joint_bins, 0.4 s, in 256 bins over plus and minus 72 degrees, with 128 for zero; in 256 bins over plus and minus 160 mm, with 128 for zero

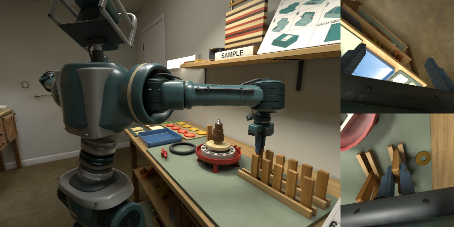R joints 88 63 -100 75 -88 78 -48, 499 -451 130, -1 -1 -100, 87 -49 0, 11. L joints 144 84 -115 124 -68 111 -137, 302 359 353, 0 0 -100, 0 100 0, 110. Torso joints 486. Base. Camera -351 -561 461, 80 56 -20, 57 -82 -2

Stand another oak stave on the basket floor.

132 129 130 130 128 133 128 0 128 128 128 128 128 128 128 255 128 128 128 128
